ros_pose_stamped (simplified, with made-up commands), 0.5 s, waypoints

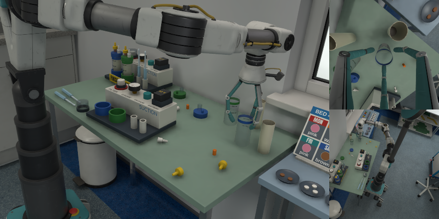R 569 -488 890, 0 0 -100, -99 -17 0, 67, tips 0 -40 200, 34 20 200, -35 20 200. Base. Camera -241 -1096 1394, 55 72 -44, 80 -59 3
pose: {position: {x: 0.5690, y: -0.4875, z: 0.8901}, orientation: {x: -0.765, y: 0.644, z: 0.002, w: 0.001}}
gripper: {position: 0.0674}
thumb: {thumb_x: 0.0000, thumb_y: -0.0404, thumb_z: 0.1997}
index: {index_x: 0.0345, index_y: 0.0200, index_z: 0.1996}
middle: {middle_x: -0.0348, middle_y: 0.0198, middle_z: 0.1996}
base: {forward: 0.0000, left: 0.0000, turn_left: 0.000}

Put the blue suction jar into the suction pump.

pose: {position: {x: 0.5689, y: -0.4874, z: 0.8884}, orientation: {x: -0.764, y: 0.645, z: 0.002, w: 0.001}}
gripper: {position: 0.0569}
thumb: {thumb_x: 0.0000, thumb_y: -0.0354, thumb_z: 0.1997}
index: {index_x: 0.0305, index_y: 0.0170, index_z: 0.1996}
middle: {middle_x: -0.0298, middle_y: 0.0178, middle_z: 0.1996}
